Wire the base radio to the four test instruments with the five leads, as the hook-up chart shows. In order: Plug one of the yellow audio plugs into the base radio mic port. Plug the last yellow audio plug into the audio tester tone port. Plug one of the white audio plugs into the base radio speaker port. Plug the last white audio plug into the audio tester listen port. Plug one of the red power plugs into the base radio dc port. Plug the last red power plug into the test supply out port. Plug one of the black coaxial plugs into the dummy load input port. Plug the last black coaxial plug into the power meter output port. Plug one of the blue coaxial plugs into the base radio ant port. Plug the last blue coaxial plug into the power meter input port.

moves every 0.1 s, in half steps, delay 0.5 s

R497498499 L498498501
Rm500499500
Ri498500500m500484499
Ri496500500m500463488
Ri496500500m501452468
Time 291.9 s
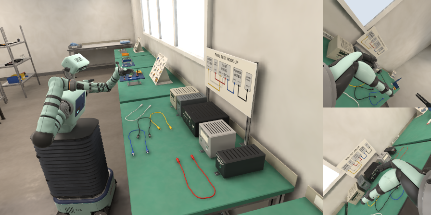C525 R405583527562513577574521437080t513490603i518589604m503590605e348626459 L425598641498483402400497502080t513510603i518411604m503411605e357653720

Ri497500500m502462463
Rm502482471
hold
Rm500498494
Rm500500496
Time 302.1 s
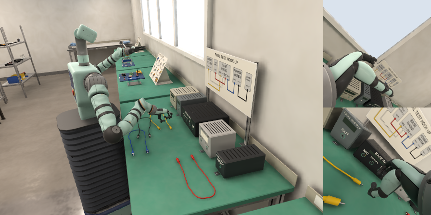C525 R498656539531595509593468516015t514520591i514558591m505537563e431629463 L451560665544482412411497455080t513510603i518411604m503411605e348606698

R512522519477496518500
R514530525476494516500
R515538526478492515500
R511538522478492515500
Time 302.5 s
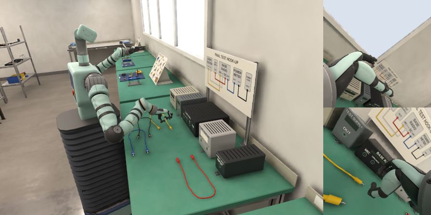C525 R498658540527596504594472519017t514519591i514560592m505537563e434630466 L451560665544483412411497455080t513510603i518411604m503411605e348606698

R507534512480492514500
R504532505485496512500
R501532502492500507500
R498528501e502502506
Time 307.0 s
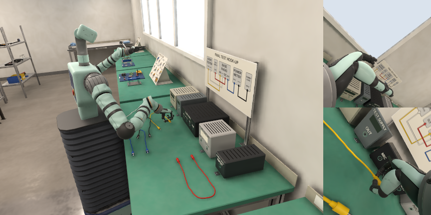C525 R501662552523597499589480541002t515528590i516547591m505538553e444630472 L451560665544482412411497455080t513510603i518411604m503411605e348606698

R481470572497464497500i501489494e549484537
R479474573497464497500
R480480575496464495500
R481486576496464495500
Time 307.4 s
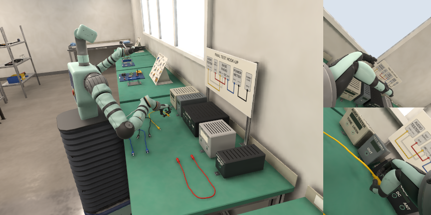C525 R498656564530595514576468556001t515529590i516547591m505538553e449628474 L451560665544482412411497455080t513510603i518411604m503411605e348606698

R481492576496464495500
R479498577497464497500
R478506575498464494500
R480514575498464494500
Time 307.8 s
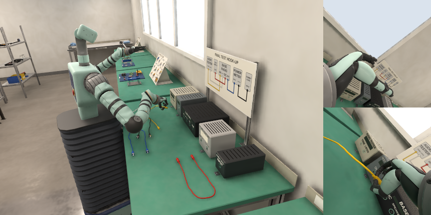C525 R495650580528594518558468575001t514529590i517547591m505538553e459626483 L451560665544482412411497455080t513510603i518411604m503411605e348606698

R481520572493466494500t503510496
R482522568491466495500
R483520560485468495500
R483518556479472495500
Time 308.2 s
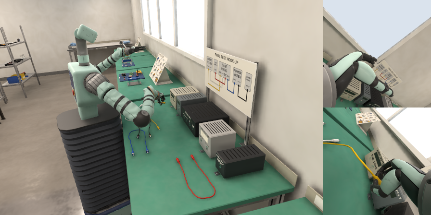C525 R491650598526594523534469589001t514529590i516547592m505538553e466625495 L451560665544482412411497455080t513510603i518411604m503411605e348606698

R485518553475474497500
R486518551475474497500
R486518551477474496500
R486518551481476497500
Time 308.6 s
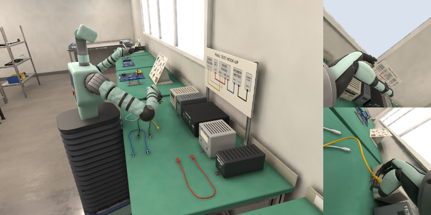C525 R487655613524594524509473596001t515528590i516547592m505538553e472622509 L451560665544482412411497455080t513510603i518411604m503411605e348606698

R487514544488484498500
R491512532494492500500
R494506517
R497502508
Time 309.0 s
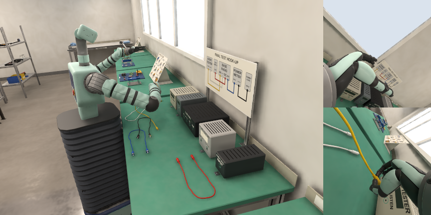C525 R484660625524597511488492599001t515528590i516547592m505538553e477615527 L451560665544482412411497455080t513510603i518411604m503411605e348606698

R497500503t502507497i501492495
Rt501504499i500495497
R499498498
hold
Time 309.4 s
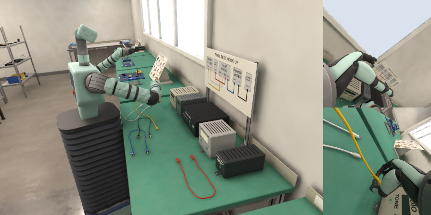C525 R482664634523597505478500597001t515528590i516547592m505538553e476614537 L451560665544482412411497455080t513510603i518411604m503411605e348606698

hold
hold
hold
hold
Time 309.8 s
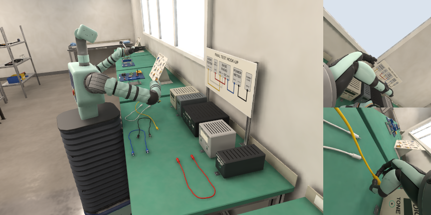C525 R481664635523597505478500598002t516528591i516547592m505538553e475614538 L451560665544482412411497455080t513510603i518411604m503411605e348606698

R500496496
hold
hold
R504498499
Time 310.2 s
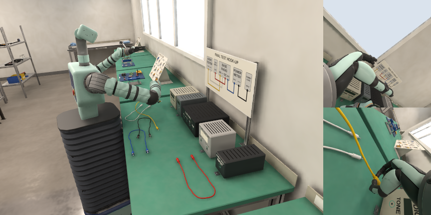C525 R481664635523597505478500598002t516527591i515547592m505538553e475614538 L451560665544482412411497455080t513510603i518411604m503411605e348606698

R520500503500496500500
R540500508500492500500
R558502511502488499500t500506498
R568504514502488499500t500507497i501494496
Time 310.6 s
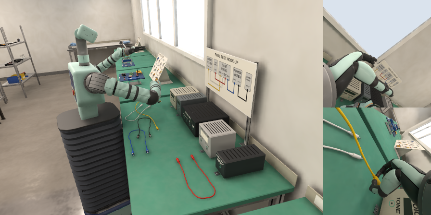C525 R482664635523597505478500598002t516527591i515547592m505538553e475614538 L451560665544482412411497455080t513510603i518411604m503411605e348606698

R558502511500490500500t501508496i502493495
R542498507t501509496i502492495
R522496502t501510495i502491495
R508496499501500497500t501511495i501490494
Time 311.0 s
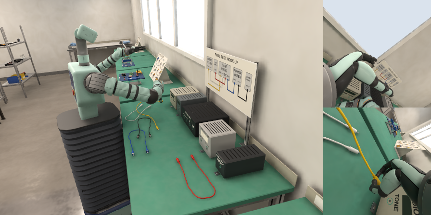C525 R490665637523597507472500596002t516527591i515547592m505538553e475613541 L451560665544482412411497455080t513510603i518411604m503411605e348606698

Rt501509496i500491495
R501496497t501506498i498494497
Rt501505498i499495497
hold
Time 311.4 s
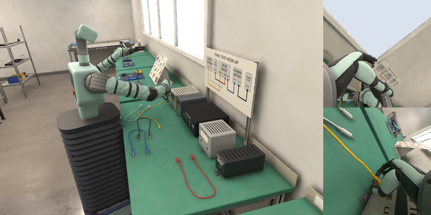C525 R500666639522597508468500595002t515528591i518547591m505538553e473612548 L451560665544482412411497455080t513510603i518411604m503411605e348606698

Ri501495497
hold
R498496494500502500500
R498498494500512500500
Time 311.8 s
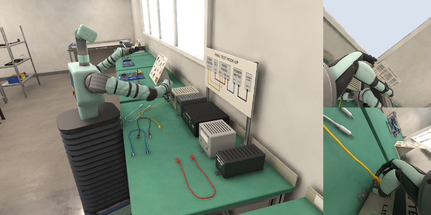C525 R501666640523597508468500595002t515528591i515547591m505538553e473612548 L451560665544482412411497455080t513510603i518411604m503411605e348606698

R498498494500518500500
R500496496500512500500
R503496497
R504496499
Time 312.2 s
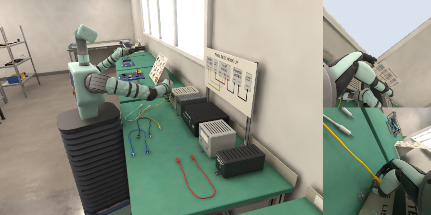C525 R500666639523597508468500595002t515528591i515547591m505538553e473612548 L451560665544482412411497455080t513510603i518411604m503411605e348606698

R504496499
R504496499
R504496499
R506498498t500507497i501493497
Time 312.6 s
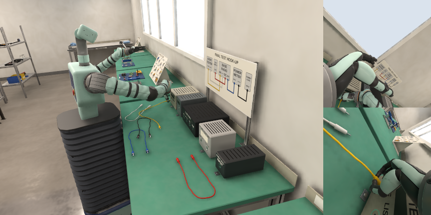C525 R501666639524597505477500597002t515527591i515547591m505538553e474611547 L451560665544482412411497455080t513510603i518411604m503411605e348606698

R507498497t500509496i501492496
R508496499t500510496i502491495
R510496498t500511495
Rt499511495i502490494
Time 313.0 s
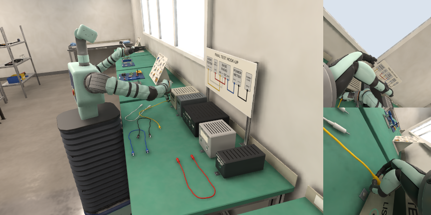C525 R501666639524597505477500597002t516527591i516547591m505538553e474611547 L450560665544482412411497455080t513510603i518411604m503411605e348606698

hold
hold
R507500497t498512494i501488492
R510500498t499517490i502484488
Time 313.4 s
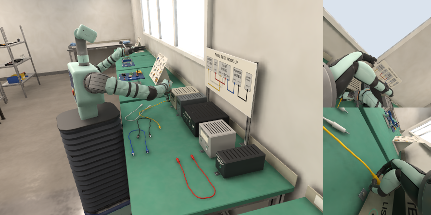C525 R502666640524597505476500597001t518528590i517547591m505538553e473611548 L450560665544482412411497455080t513510603i518411604m503411605e348606698

R513498495t499518490i502483488
R517494493i504483488
R517494493
R517494495
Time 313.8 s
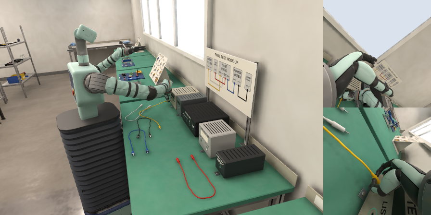C525 R502666640524597505477500597001t518529590i517547591m505538553e473611548 L450560665544482412411497455080t513510603i518411604m503411605e348606698

R518498497
R519500499
R520502496
R520502492
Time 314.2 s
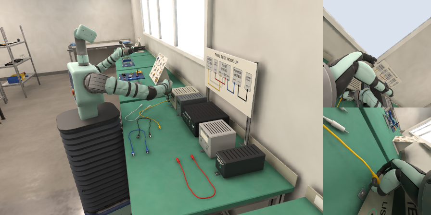C525 R502666640524597506476500597000t519530590i516547591m505538553e473611549 L450560665544482412411497455080t513510603i518411604m503411605e348606698

R522500489
R523496489
R522494491
R517494495
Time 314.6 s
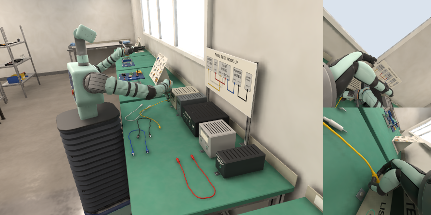C525 R503666641524597506476500597000t522531590i515547591m505538553e472611551 L450560665544482412411497455080t513510603i518411604m503411605e348606698

R513496499
R510498498
R509500496
R510500494
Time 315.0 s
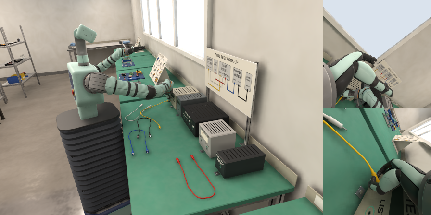C525 R505666640524597505476500597000t524532590i515547591m505538553e472611551 L451560665544482412411497455080t513510603i518411604m503411605e348606698

R510498494
hold
R509496494
hold
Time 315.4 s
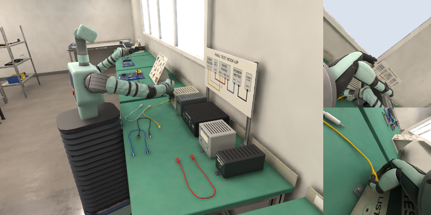C525 R507666641524597505477500597000t526533589i515547591m505538552e472611552 L450560665544482412411497455080t513510603i518411604m503411605e348606698

hold
hold
R504498494
R500496496
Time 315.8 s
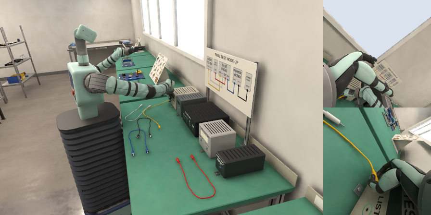C525 R507666641524597505477500597000t526533589i515547591m505538552e472610552 L450560665544482412411497455080t513510603i518411604m503411605e348606698

R496496495
R493496494
R493498494t490513490i504482487
R492498497
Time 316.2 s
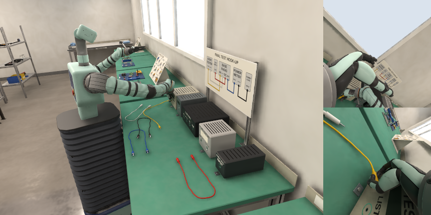C525 R507666641524597505477500597000t526533589i515547591m505538552e472611552 L450560665544482412411497455080t513510603i518411604m503411605e348606698

R494496496
hold
hold
hold
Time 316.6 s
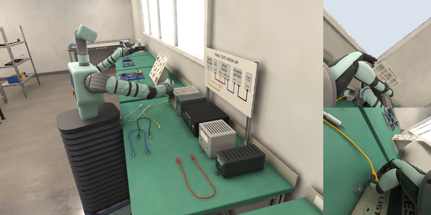C525 R506666640524597505477500597000t525533590i515547592m505538553e472611551 L451560665544482412411497455080t513510603i518411604m503411605e348606698

R487498494
R473498491
R457500485
R446502478500502500500e513504463
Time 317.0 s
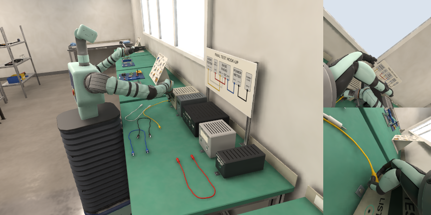C525 R505666640524597505477500597000t524531590i516546592m505538553e473611550 L451560665544482412411497455080t513510603i518411604m503411605e348606698

R438510469
R437518465501502502500
R454524471
R473530481
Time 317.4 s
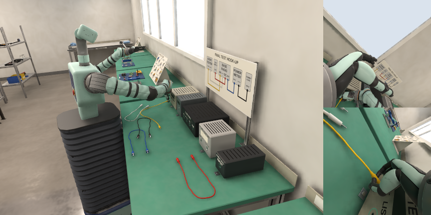C525 R500666639524597505477500597000t518529590i516547592m505538553e474612546 L451560665544482412410497456080t513510603i518411604m503411605e348606698

R487528490t500516491i503484488
R495520498500500500500t500511495i502489493
R499510498t500504498i501496498
R499502496t500499500i499500500
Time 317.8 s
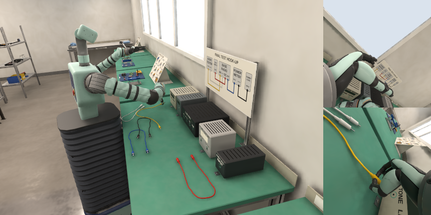C525 R488670633524597505479500598000t517529590i516547592m505538553e475615537 L451560665544482412411497455080t513510603i518411604m503411605e348606698

Rt500499500i499501500
Rt500498500i499501500
Rt501498500i500502500
Rt500494501i499507499m500500502
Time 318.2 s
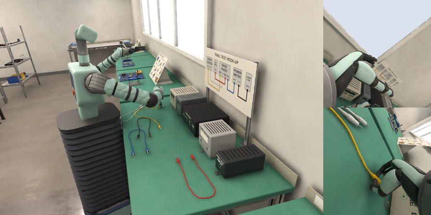C525 R486675632524597505479500598001t516529590i516547592m505538553e474618536 L451560665544482412411497455080t513510603i518411604m503411605e348606698

Rt499490500i499512499m500499505
Rt498491500i499513499m500498506
Rt498494500i499507500m500499506
Rt499500500i500501500m500500505
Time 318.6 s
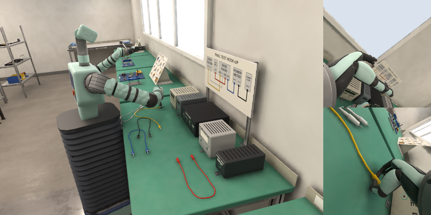C525 R486675632524597505479500598004t516526590i515549592m505538553e474618536 L451560665544482412411497455080t513510603i518411604m503411605e348606698

Rt499503500
Ri500498501m500500502
hold
R499492498m500500501
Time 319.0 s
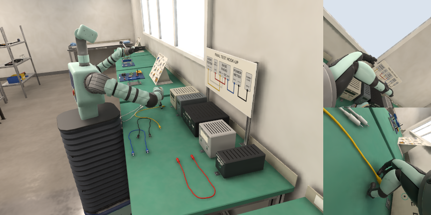C525 R486676632524597505478500598019t515517590i514561591m505536558e474618536 L451560665544482412411497455080t513510603i518411604m503411605e348606698

R499472496i500499500
R499448496
R499426492504500500500
R499414487509500501500
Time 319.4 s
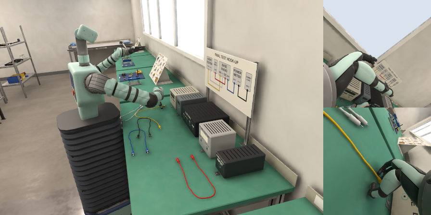C525 R486675632524597505478500598015t514520590i514559592m505536562e474618536 L451560665544482412411497455080t513510603i518411604m503411605e348606698

R499426487511500500500
R498446490511500500500
R498468494509500501500
R499486498
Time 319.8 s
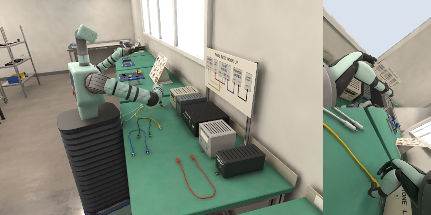C525 R486666632524597506479499598014t514520590i514559592m505536562e477613534 L451560665544482412411497455080t513510603i518411604m503411605e348606698

R499494498
hold
hold
hold
